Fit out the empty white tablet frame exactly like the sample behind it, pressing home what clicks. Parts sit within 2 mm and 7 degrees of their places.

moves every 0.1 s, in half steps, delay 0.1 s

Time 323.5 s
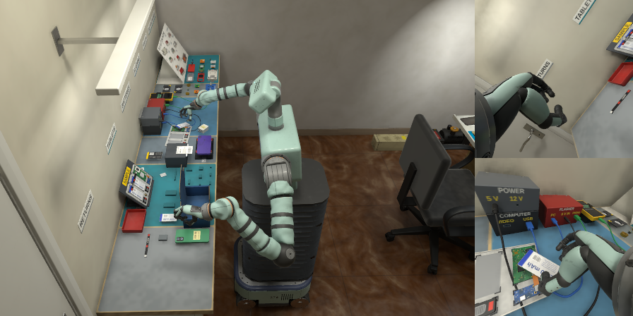C541 R420852733467585459432509573034t513508592i512571593m505537563e522794726 L446795491444583493583554485011t515478590i514444592m506463562e544816468

hold
hold
R497506492
R492518485498500500500
R490522485
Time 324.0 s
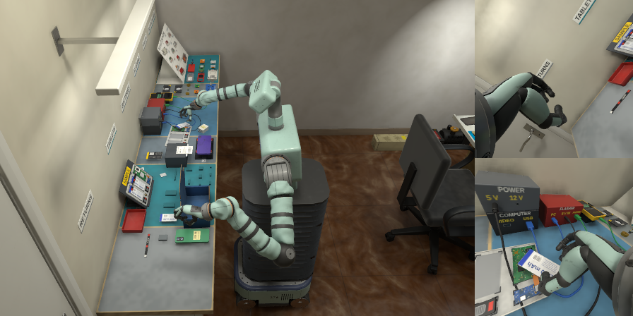C541 R419854732467585459432509573034t513508592i512571593m505537563e520796725 L446795491444583493583554485011t515478590i514444592m506463562e544816468

R492520487
R497516490
R499516494
R499512496
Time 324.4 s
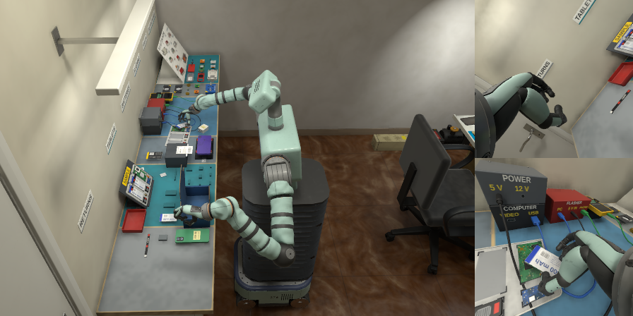C541 R417858730467585458432510573034t513508592i512571593m505537563e519799724 L446795491444583493583554485011t515478590i514444592m506463562e544816468

R501508496
hold
hold
R502498500
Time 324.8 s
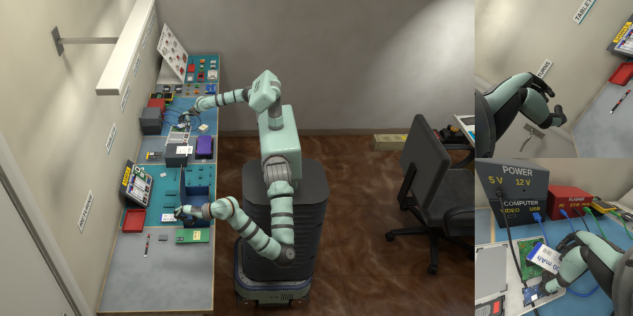C541 R417861729467585458432510573034t513508592i512571593m505537563e519801723 L446795491444583493583554485011t515478590i514444592m506463562e544816468

hold
Rt500503498i501498498
Rt500505498i501495498
Rt499500499
Ri500496499
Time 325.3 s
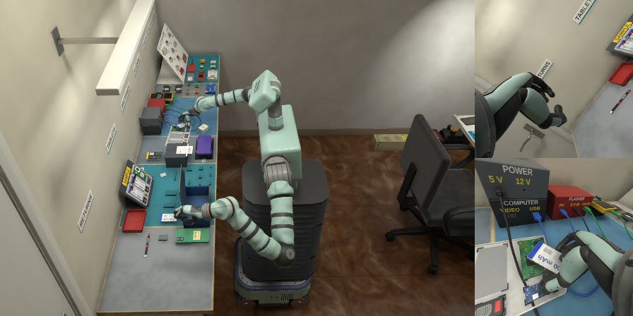C541 R417861729467585458432510573029t513511591i513567591m505537563e519801723 L446795491444583493583554485011t515478590i514444592m506463562e544816468

Rt500498501i500495500
Ri500495500
Ri500495500
Ri501495500
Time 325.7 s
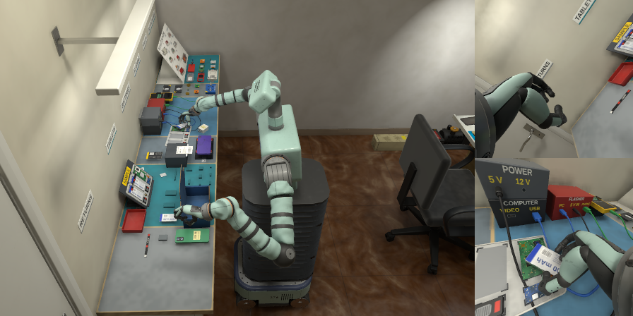C541 R417861730467585458432510573029t513509592i514562591m505537563e519801723 L446795491444583493583554485011t515478590i514444592m506463562e544816468

Rt500502500i500499500
Rt500505499i501498499m501500498
Rt500506499i501497498m501500497
R502492500i501495499
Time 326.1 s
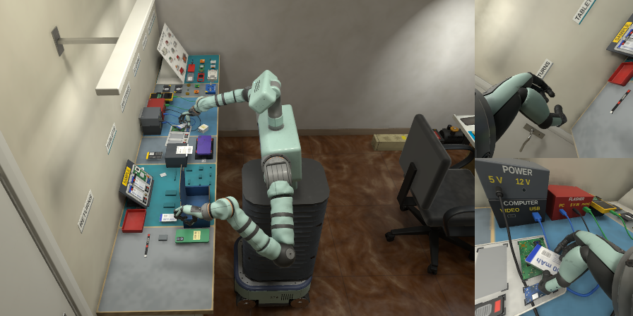C541 R417861729467585458432510573026t513511592i514562592m505537561e519801723 L446795491444583493583554485011t515478590i514444592m506463562e544816468

R500488500t500505498i501493498m500500497
R500486500m500500497
R502482500
R502480500m500500497
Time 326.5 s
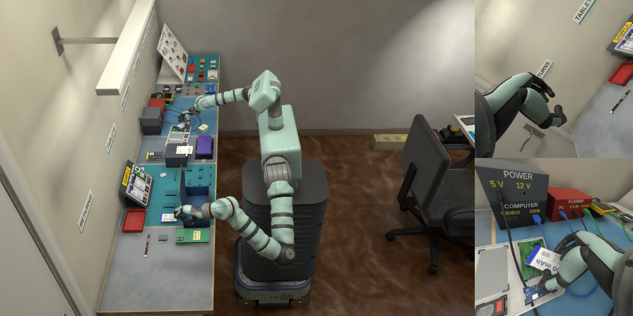C541 R417859730467585458432510573025t514512592i514563592m506537558e519800723 L446795491444583493583554485011t515478590i514444592m506463562e544816468

R502480500t499502499i500494498
R502482500t499501499i500495499m500500498
R502484500
R502488498m500500501
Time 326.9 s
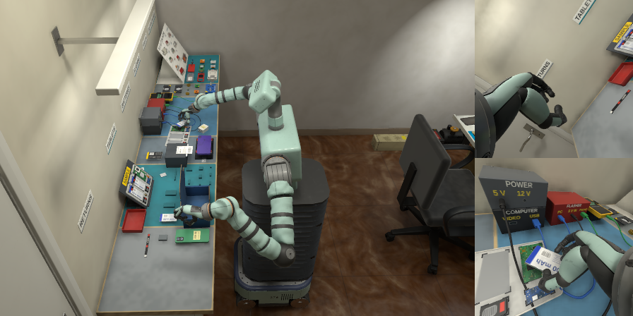C541 R417855730467585458432510573026t513512591i514562592m506537555e519797724 L446795491444583493583554485011t515478590i514444592m506463562e544816468

Ri501495498
hold
hold
R501486496502500502500
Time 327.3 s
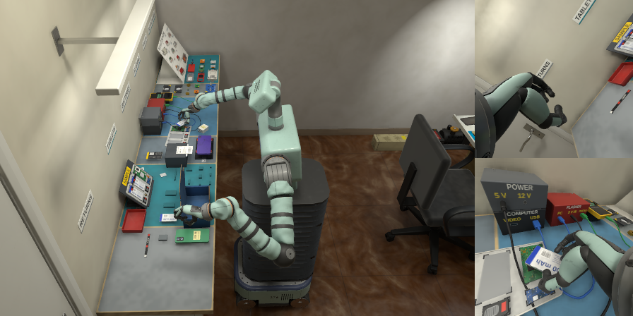C541 R417855729467585458432510573026t513511591i514562592m506537556e519797724 L446795491444583493583554485011t515478590i514444592m506463562e544816468

R498476488502502504500
R497480478505510505500
R496490468505518507500
R493498461505524507500
